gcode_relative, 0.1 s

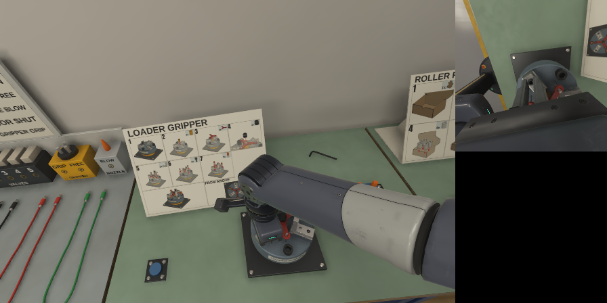R 409 303 131, 0 -1 -100, 98 19 0, 12. Base. Camera 173 343 683, 69 4 -72, -4 -99 -10

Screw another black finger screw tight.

G91 G1 X0.0 Y0.0 Z0.0 A0.0 B0.0 C0.0 S0.0
